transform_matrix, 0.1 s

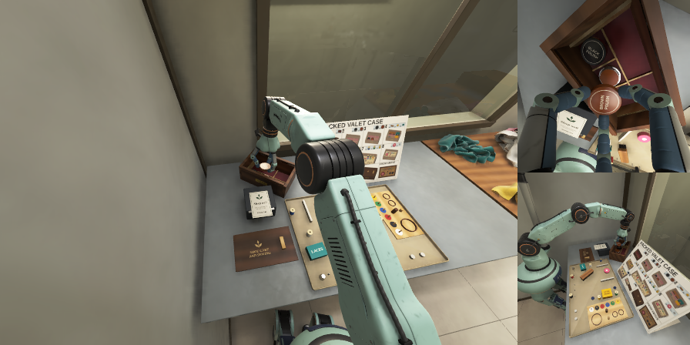R 580 235 115, -18 8 -98, 10 -99 -10, 48, tips 0 -31 146, 28 16 146, -29 17 146. Base. Camera 51 217 665, 66 6 -75, 9 -100 0
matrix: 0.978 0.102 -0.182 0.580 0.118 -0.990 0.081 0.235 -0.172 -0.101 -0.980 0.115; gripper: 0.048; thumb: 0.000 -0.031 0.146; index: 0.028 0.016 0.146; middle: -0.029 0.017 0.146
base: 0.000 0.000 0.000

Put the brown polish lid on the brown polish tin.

matrix: 0.979 0.102 -0.178 0.580 0.118 -0.990 0.083 0.234 -0.168 -0.102 -0.981 0.115; gripper: 0.033; thumb: 0.000 -0.025 0.144; index: 0.020 0.012 0.144; middle: -0.021 0.012 0.144
